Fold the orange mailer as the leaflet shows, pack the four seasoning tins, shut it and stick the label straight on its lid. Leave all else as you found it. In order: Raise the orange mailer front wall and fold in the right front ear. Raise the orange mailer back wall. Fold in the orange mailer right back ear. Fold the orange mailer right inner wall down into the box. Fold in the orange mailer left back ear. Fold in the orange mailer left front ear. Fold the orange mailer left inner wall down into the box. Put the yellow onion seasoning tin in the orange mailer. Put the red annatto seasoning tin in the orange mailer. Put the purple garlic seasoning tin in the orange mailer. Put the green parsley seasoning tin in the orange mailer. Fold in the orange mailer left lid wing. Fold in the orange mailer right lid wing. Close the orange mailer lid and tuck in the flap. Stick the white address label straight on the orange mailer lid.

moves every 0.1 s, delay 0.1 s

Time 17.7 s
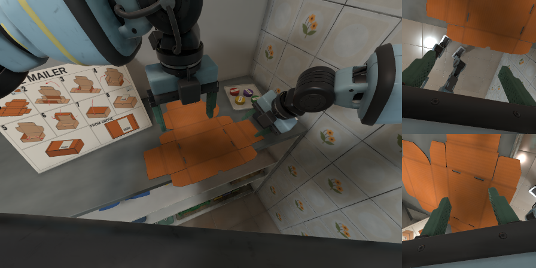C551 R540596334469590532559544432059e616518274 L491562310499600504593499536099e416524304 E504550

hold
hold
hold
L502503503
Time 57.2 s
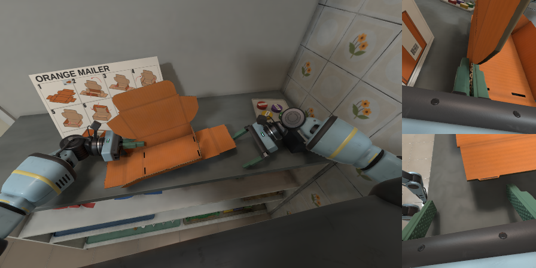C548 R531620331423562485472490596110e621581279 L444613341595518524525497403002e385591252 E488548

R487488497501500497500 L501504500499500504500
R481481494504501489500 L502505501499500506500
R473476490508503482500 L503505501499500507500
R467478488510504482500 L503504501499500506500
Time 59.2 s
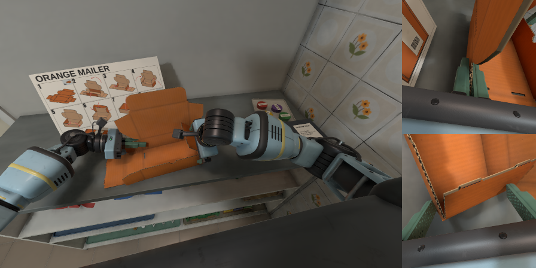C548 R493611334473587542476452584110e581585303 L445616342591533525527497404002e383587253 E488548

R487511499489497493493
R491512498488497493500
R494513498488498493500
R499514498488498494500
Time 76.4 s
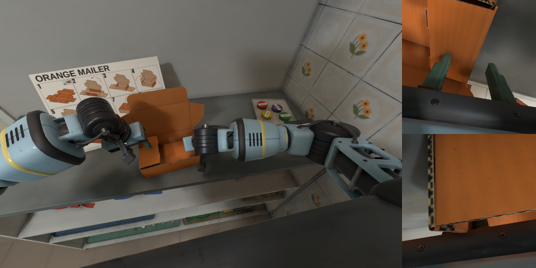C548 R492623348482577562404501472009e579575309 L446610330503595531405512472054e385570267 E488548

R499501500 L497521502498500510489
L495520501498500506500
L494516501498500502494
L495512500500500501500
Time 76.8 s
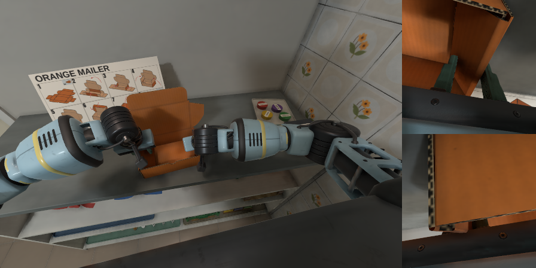C548 R492623348482577562404500472009e579575309 L446617331492595530404501471036e388571269 E488548

L496510500502500501494
L496509500
L494509499501500501491
L493509498
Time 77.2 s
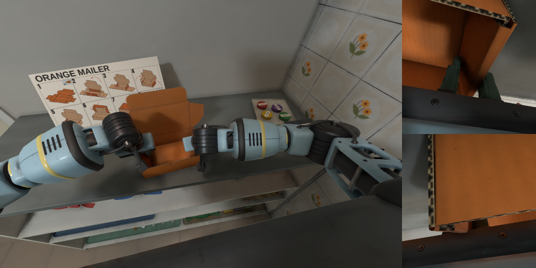C548 R492623348482577561404500472009e579575309 L445620331492595532404502472025e387572268 E488548

L494509498500500502490
L494509498499500503490
L495509498498500503491
L497509499498500502492
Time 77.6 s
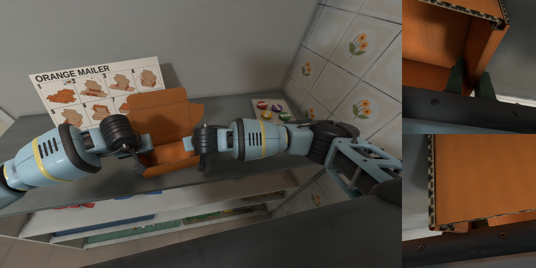C548 R492623348482577561404500472009e579575309 L444620331493594534404503472015e386573267 E488548

L498508499498500501494
L499508499499500500495
hold
R499501501503500501507 L499508500499500500497
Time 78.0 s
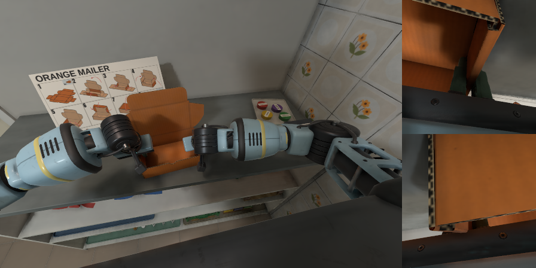C548 R492623348482577561404501472009e579575309 L444620331491594533404501472009e386572267 E488548

L499508502503500501500
L498508504508500502500
R499503502 L498509506511500503507
R499505503 L497509507512500503500
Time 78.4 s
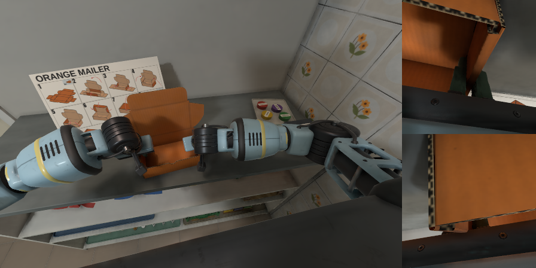C548 R492623348482577561404500472009e579575309 L443620332489592537404500472009e386573267 E488548

R499509504504501501500 L497509508514500503500
R499514504506501502500e500507497 L497510508516500505500
R499517503508500502500 L498513506514501504500
R499519503508500502500 L499516504512500503500
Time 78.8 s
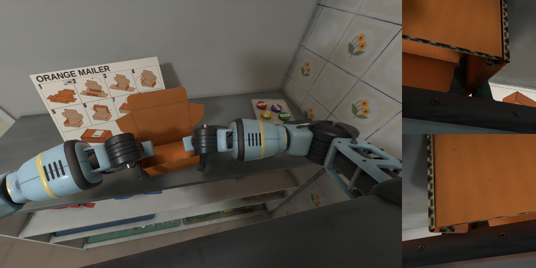C548 R492623349482576562404500472010e579575310 L442621335484581556404500472009e385576265 E488548

R499520502507500502500 L499517503509500502500
L499519501507501502500
R499521502507500502500 L499520501
hold
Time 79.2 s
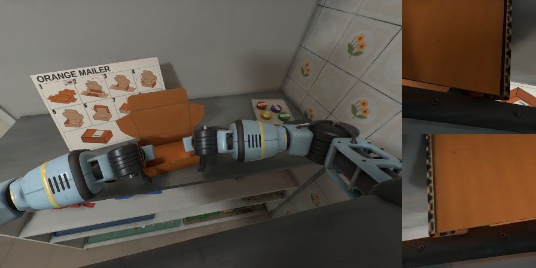C548 R492624350482575564404500472009e579575310 L442622336482575564404501472009e385577264 E488548

hold
hold
hold
R499509503507500502521 L499508501505501502521
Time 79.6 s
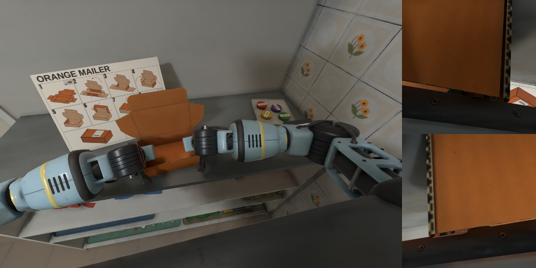C548 R492623349482575564404500472009e579575310 L442622336482575564404501472009e385577264 E488548

R498499504 L499498501
R498497504 L499496501
R499496503506501501505 L500495501505500501506
R501488498499501499500 L501488498498500499500
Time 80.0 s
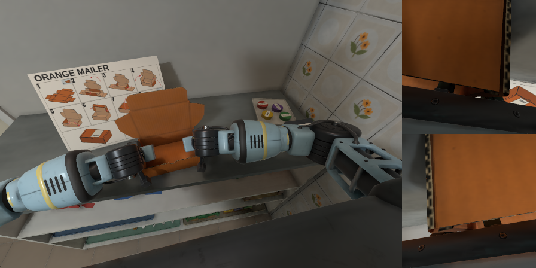C548 R492621348481574565404500472030e580575308 L443620334482574565404500473030e384576262 E488548

R504476493491500498506e501480506 L502477495491500497504
R508463491484501496500e502470509 L502466491486501495500
R514459490480501494507e503469508 L500462487483501493497
R530470499482500495500e518476501 L490470484484502487500
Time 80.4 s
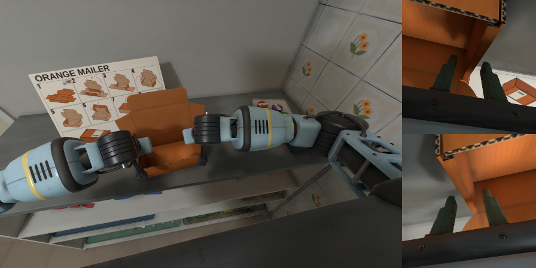C548 R495609346486584552404500473047e580564312 L443608332486583554404501473038e383568265 E488548

R548487511485499496506e534485494 L479483482487503481491
R556496518487499497500e540490489 L472493481490504477500
R556499520490497497503e538492487 L469497480492504476494
R555502525493492497500e535493485 L467497481493503476500
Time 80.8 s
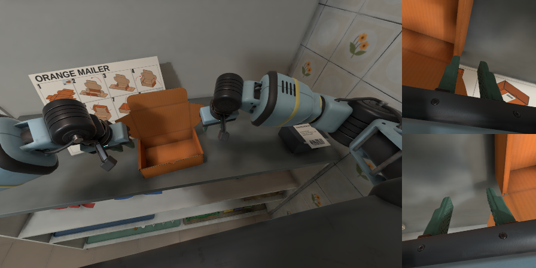C548 R512603350490593535404500472053e592560309 L435601325509592539405520476029e372565254 E488548

R552506528496487498500e531496485 L468498482494503477497
R550508530498484499500e527497485 L474497485495503481500
R549510531499482500504e522499487 L481499488496502486500
R549509533500480500500e517499489 L489499494498501492500
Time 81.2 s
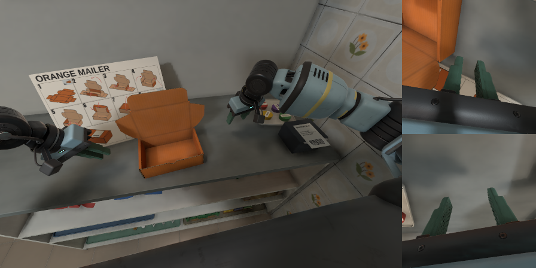C548 R536605362487596526411500455056e606557303 L422600317541586529415548477020e362563235 E488548

R549510532500480499500e510500493
R549509533500480500500
R548510532500480500503
R546510530501481499500
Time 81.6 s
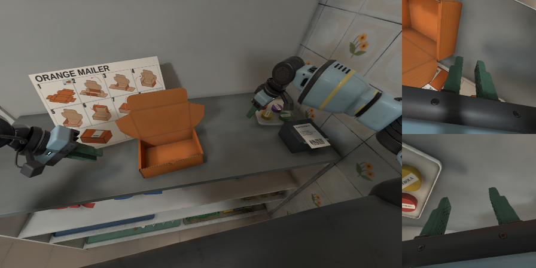C548 R557608376480596521428500431060e610557300 L420599315547584527419553477020e360563231 E488548

R540508526501483499500
R531506521501487499500
R523504515500491499500
R512503508500495499500
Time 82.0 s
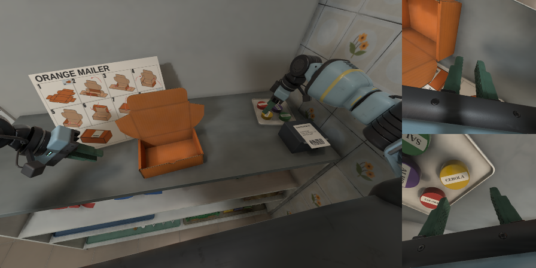C548 R575612387475596516447500415063e605558303 L420599315547584527419553477020e360563231 E488548

hold
hold
R500500500
R500501500500501500500
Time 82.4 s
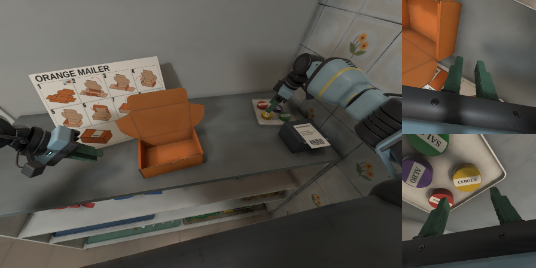C548 R578612390475596514451500413063e602557305 L420599315547584527419553477020e360563231 E488548

R500502501500507500500
R500502501500515500500
R500502501500518500500
R500503501500518500500e507499495
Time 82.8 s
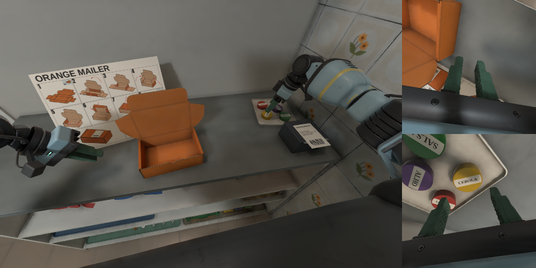C548 R578612390477596517441500419063e604558304 L420599315547584527419553477020e360563231 E488548

R500503501500518500500
R500502501500518501500
R500503500500518501500
R500503500500518500500
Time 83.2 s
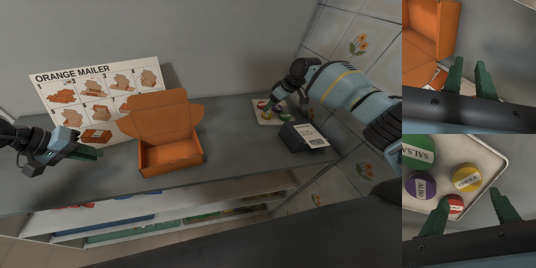C548 R578613390482596523421500438063e606558302 L420599315547584527419553477020e361563231 E488548

R500502500500518500500
R500502501500518500500
R501502501500518500500
R500503500500518500500
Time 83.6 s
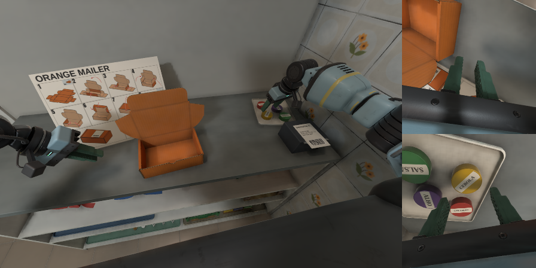C548 R578615391490596528406500466063e607559302 L420599315547584527419553477020e360563231 E488548

R500503500500519500500
R500502500500518500500e498497502
R500502500500518500500
R501501500500518500500
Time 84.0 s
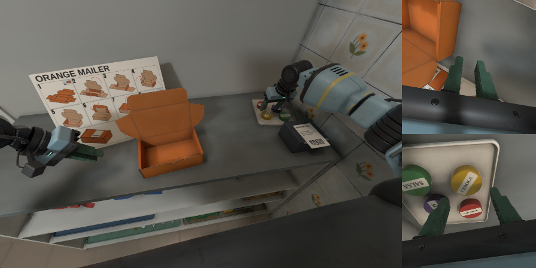C548 R578616391497596529401500490063e607558302 L420599315547584527419553477020e360563231 E488548

R500503500500518500500
R501503500500518500500
R501503499500518500500
R500502499500518501500
